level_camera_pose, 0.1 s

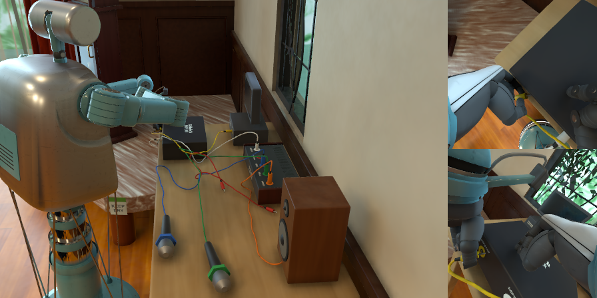R -208 764 1735, 13 95 27, 80 -26 54, 0, tips 21 44 80, 18 45 123, 6 44 74. L -280 828 1766, 16 77 -62, -7 -61 -79, 0, tips 10 -37 104, 19 -54 108, 6 -46 63. Base. Camera 862, 0 46 89, 100 -1 0
R448691684513595527580474554000t500500500i500500500m500500500 L430707692516577438493439421000t500500500i500500500m500500500 B500500500

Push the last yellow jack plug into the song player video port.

R448691684513596527580474554000i499501500 Lt511480488i505518485
